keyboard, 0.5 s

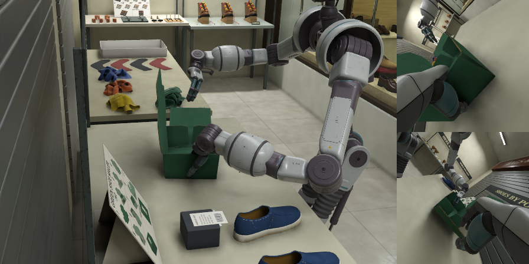R -19 769 2358, -31 85 -43, 16 -40 -90, 32, tips 22 32 153, 30 84 154, 6 84 154. L -9 910 1799, -42 91 3, -1 4 -100, 9, tips 19 -43 152, 29 -73 153, 6 -73 154. Base. Camera 945, 1 38 93, 100 -3 0

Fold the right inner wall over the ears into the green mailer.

R> a1 f1 L> x1 index 0 2 0
